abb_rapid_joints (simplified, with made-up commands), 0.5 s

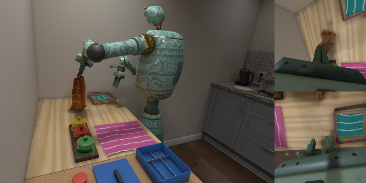R joints 35 2 -67 111 72 -127 65, 304 92 192, 17 27 -95, 86 -52 0, 33. L joints 63 66 -63 119 94 -101 13, 455 319 299, 36 3 -93, -87 -35 -35, 2. Torso joints 451. Base. Camera -359 1206 537, 37 -89 -28, -91 -41 10
T_ROB_R: MoveAbsJ [35.0,1.5,-66.9,110.8,72.3,-126.6,64.8], v10, fine, tool0;
T_ROB_R: g_MoveTo 33.3;
T_ROB_L: MoveAbsJ [63.3,65.6,-62.6,119.5,93.8,-101.2,12.6], v10, fine, tool0;
T_ROB_L: g_MoveTo 1.7;
Set_torso [451.1];
Set_base [0.0,0.0,0.0];

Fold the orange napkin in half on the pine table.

T_ROB_R: MoveAbsJ [34.2,6.5,-64.7,114.8,73.0,-128.0,68.7], v40, fine, tool0;
T_ROB_L: MoveAbsJ [66.3,54.6,-64.2,113.1,93.4,-104.6,11.2], v100, fine, tool0;
T_ROB_L: g_MoveTo 5.1;
Set_base [-6.5,5.5,5.0];
